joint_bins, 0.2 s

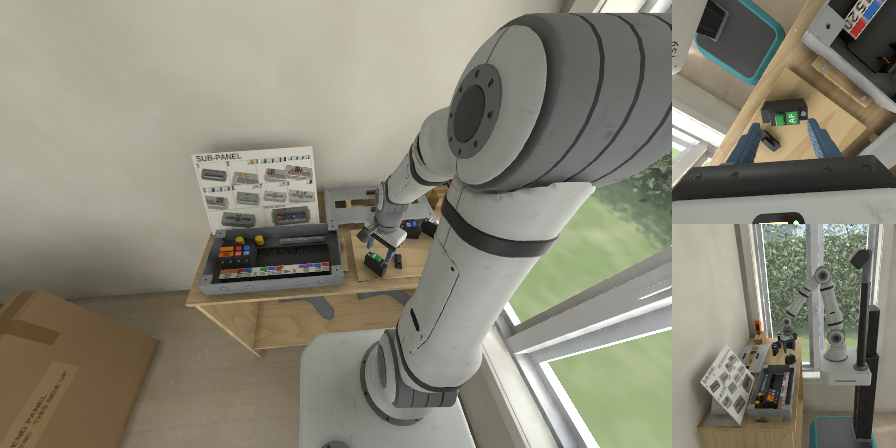R joints 4 6 140 0 34 46, 377 -22 119, -1 0 -100, 77 64 0, 60. Torso joints 545. Base. Head -5 49. Camera 1 143 694, 65 -6 -76, -9 -100 0

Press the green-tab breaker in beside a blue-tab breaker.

128 134 129 129 121 127 128 128 128 128 128 128 128
